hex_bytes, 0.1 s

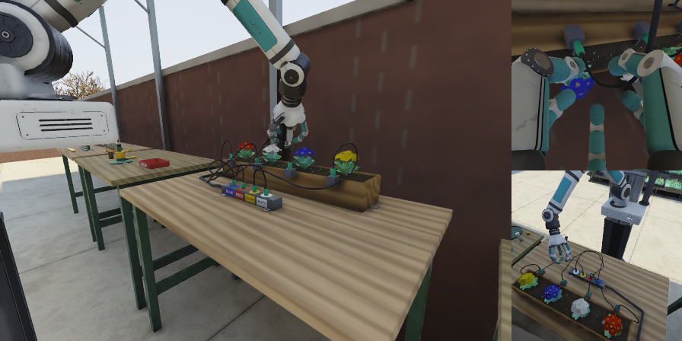R 104 78 841, -2 77 63, 0 -63 77, 54, tips 0 -34 147, 32 -11 146, 22 31 147, -19 27 147, -32 -11 146. Base. Camera 1119, -1 22 97, 100 3 0

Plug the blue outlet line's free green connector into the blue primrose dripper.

840810795800800800AD78008008008008008007F97ED800800800800800800800800800800
